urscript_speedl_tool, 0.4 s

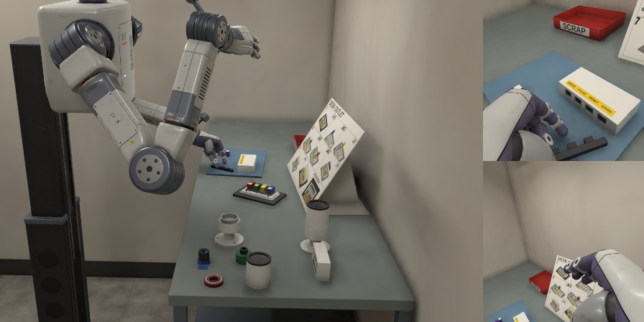R -28 208 1362, -19 63 75, 84 -28 45, 96, tips 15 -12 123, 21 106 124, 4 106 125, -13 107 122, -28 104 102. L -64 666 1804, 43 87 -25, -50 0 -87, 17, tips 15 -24 124, 15 -70 125, 7 -43 74, -10 -40 66, -21 -39 60. Base. Camera 700, 1 34 94, 100 -2 0

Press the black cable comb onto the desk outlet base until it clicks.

speedl(in_tool([0.000, 0.000, 0.000, 0.00, 0.00, 0.00]), a=5) # right
rq_move(0) # right
set_thumb([0.000, 0.000, 0.000]) # right
set_index([0.000, 0.000, 0.000]) # right
set_middle([0.000, 0.000, 0.000]) # right
set_ring([0.000, 0.000, 0.000]) # right
set_little([0.000, 0.000, 0.000]) # right
speedl(in_tool([-0.005, 0.000, 0.031, 0.00, 0.00, 0.00]), a=5) # left
rq_move(231) # left
set_thumb([0.002, -0.012, -0.001]) # left
set_index([0.002, 0.010, -0.001]) # left
set_middle([0.000, 0.000, 0.000]) # left
set_ring([0.000, 0.000, 0.000]) # left
set_little([0.000, 0.000, 0.000]) # left
set_base([0.000, 0.000, 0.000])
